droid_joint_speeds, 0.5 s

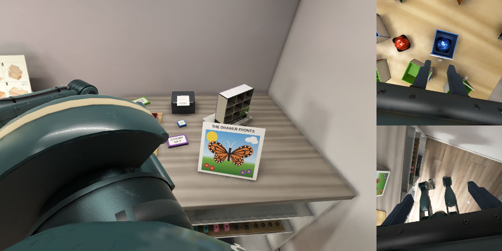R joints 127 31 -97 98 -57 98 -113, 403 -106 351, 0 0 -100, 0 -100 0, 110. L joints 91 145 -103 114 75 -68 41, 70 631 71, 8 21 -97, 93 -37 0, 34. Torso joints 368. Base. Head 57 40. Camera 76 71 505, 42 64 -65, 84 -55 0

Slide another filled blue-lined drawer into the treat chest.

[0.00, 0.00, 0.00, 0.00, 0.00, 0.00, 0.00, 0.00, -0.14, -0.13, -0.21, -0.10, -0.03, 0.32, 0.09, 0.85, 0.001, 0.000, 0.000, 0.000, 0.00, 0.00]
